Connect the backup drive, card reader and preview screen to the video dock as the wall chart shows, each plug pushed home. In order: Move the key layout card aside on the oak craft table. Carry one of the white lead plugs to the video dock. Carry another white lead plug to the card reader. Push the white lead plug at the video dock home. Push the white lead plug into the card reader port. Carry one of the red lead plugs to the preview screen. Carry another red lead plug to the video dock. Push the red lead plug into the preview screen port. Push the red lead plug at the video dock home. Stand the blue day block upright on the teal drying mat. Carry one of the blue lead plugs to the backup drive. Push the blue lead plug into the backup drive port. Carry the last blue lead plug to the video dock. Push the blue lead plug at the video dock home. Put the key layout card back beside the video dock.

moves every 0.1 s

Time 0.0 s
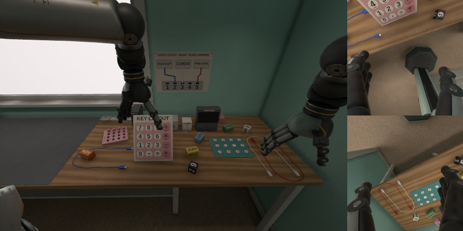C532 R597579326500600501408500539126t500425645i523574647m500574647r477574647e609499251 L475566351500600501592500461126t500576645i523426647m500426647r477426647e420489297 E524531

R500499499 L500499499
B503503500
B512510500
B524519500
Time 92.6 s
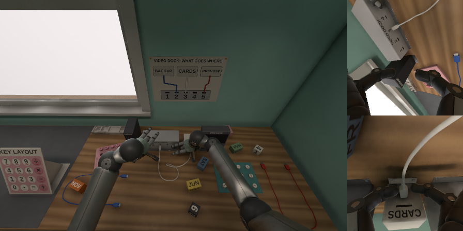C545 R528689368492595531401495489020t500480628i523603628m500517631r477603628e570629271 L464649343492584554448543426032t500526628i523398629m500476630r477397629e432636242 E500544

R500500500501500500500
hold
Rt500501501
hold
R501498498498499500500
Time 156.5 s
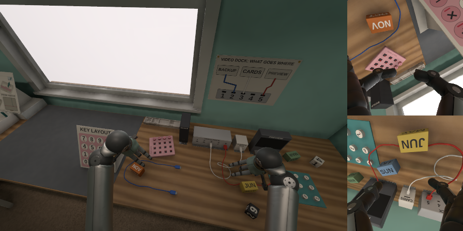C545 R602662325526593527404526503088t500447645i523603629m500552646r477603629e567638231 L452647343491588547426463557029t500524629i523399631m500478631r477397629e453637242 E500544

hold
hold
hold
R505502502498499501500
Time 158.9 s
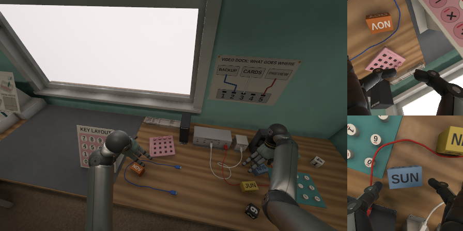C545 R626682340502597475404495473088t500447645i523603629m500552646r477603629e587623274 L452647343491588547426463557029t500524629i523399631m500478631r477397629e454637242 E500544

R497516501492500497500
R498514500
R499511498499500500500
R498508498
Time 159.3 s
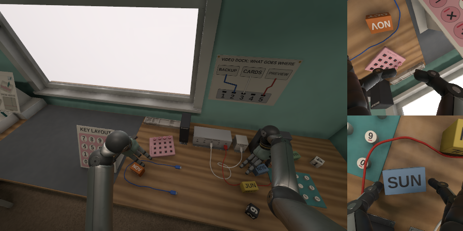C545 R626688340503595469404495474088t500447645i523603629m500552646r477603629e592620277 L452647343491588547426463557029t500524629i523399631m500478631r477397629e454637242 E500544

R499504499500500500500
hold
R499499500
hold
hold
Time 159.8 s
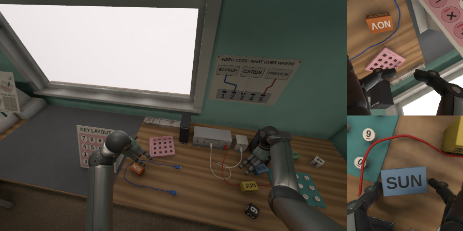C545 R626689340503595469404495474088t500447645i523603629m500552646r477603629e592620277 L452647343491588546426463557029t500524629i523399631m500478631r477397629e454637242 E500544

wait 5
Rt500505500m500496500
R499498498t500506500m500495500
Rm500495500
Rt500503500m500495500
Rm500495498
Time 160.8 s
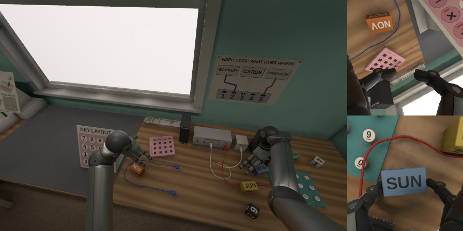C545 R626689340503595469404495474077t500452645i523603629m500546646r477603629e592620277 L452647343491588547426463557029t500524629i523399631m500478631r477397629e454637242 E500544

Rt500501500m500495497
Rt500502500m500494494
Rt500503499m500495493
Rt500504498m500495493
Rt500504497m500498498
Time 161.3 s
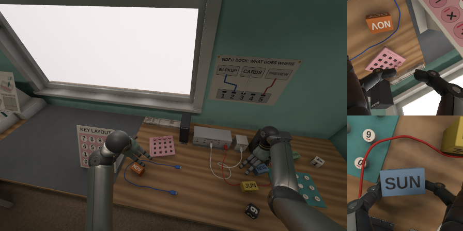C545 R626689340503595469404495474068t500453644i523603629m500539639r477603629e592620277 L452647343491588546426463557029t500524629i523399631m500478631r477397629e454637242 E500544

Rt500502501i500499501m500496502r500499501
Rt500505502i500495505m500492502r500496503
Ri500494505m500490500r500492506
Rt500507500i500494505m500490496
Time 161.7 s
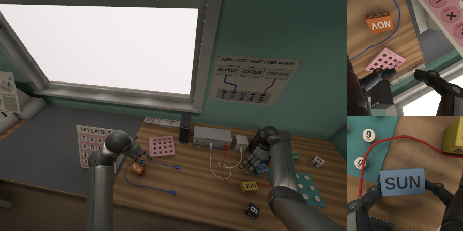C545 R626689340503595469404495474066t500454645i523600632m500538640r477599632e592620277 L452647343491588546426463557029t500524629i523399631m500478631r477397629e454637242 E500544

Ri500494505r500494505
Ri500494505m500492497r500493505
Rt500508500i500493505
Ri500494504r500493504
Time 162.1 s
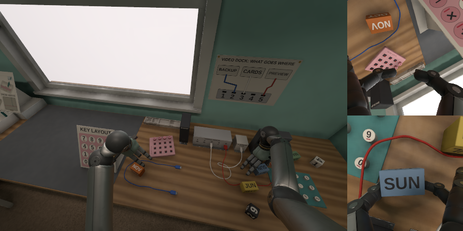C545 R626689340503595469404495474066t500454645i523594637m500537638r477592637e592620277 L452647343491588546426463557029t500524629i523399631m500478631r477397629e454637242 E500544

Rr500493504
Ri500496503r500493504
Ri500495503r500493504
R499498499i500496502r500493504
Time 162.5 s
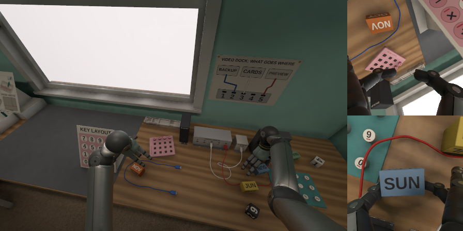C545 R626689340504595469404495474066t500454645i523587641m500537638r477584642e592620277 L452647343491588546426463557029t500524629i523399631m500478631r477397629e454637242 E500544

R499495499i500499500r500494503
R498492500502500501500i500499500
R498489501506499503500i500497501
R498489501510497506500
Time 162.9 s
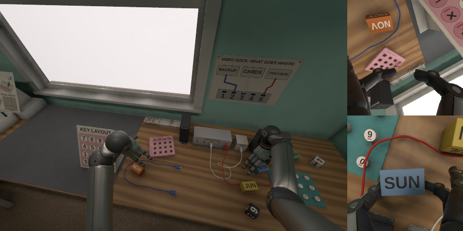C545 R625686340502596473404494473065t500454645i523584642m500537638r477578645e590621276 L452647343491588546426463557029t500524629i523399631m500478631r477397629e454637242 E500544

R498489501514496508500i500495502
R499490501517495509500i500495502
R499493501518495510500
R499495502518495510500
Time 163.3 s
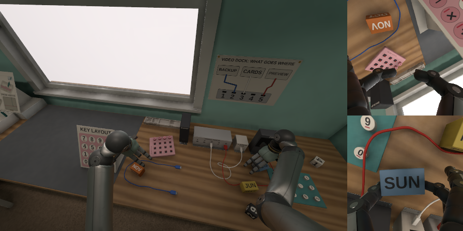C545 R625683342489599496407488464065t500454645i523578645m500537638r477578645e582625273 L452647343491588546426463557029t500524629i523399631m500478631r477397629e454637242 E500544

R499497502519495509500
R499498501519496508500
R498498501519496508500
R498499501519495508500
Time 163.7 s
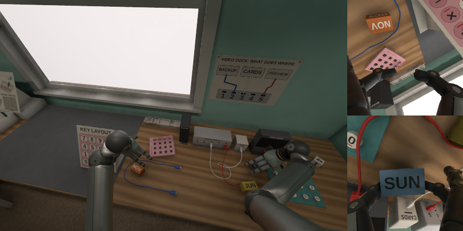C545 R624682343476595520411487456066t500454645i523578645m500537638r477578645e574625277 L452647343491588546426463557029t500524629i523399631m500478631r477397629e454637242 E500544

R499500502520495507500
R499502502519496506500
R499503501518497506500
R499504500516497506500
